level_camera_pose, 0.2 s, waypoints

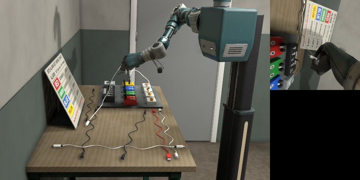R -46 405 1719, -55 56 62, -75 0 -66, 0, tips 19 35 107, 19 57 108, 7 45 65, -10 43 58, -21 41 52. Base. Camera 591, 1 29 96, 100 -3 0
R488601680445556562425500434000t500500500i500500500m500500500r500500500l500500500 B500500500

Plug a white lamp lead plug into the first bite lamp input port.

R499609682447553566422500438000t500506497i501494496m500500499r499500499l500500499
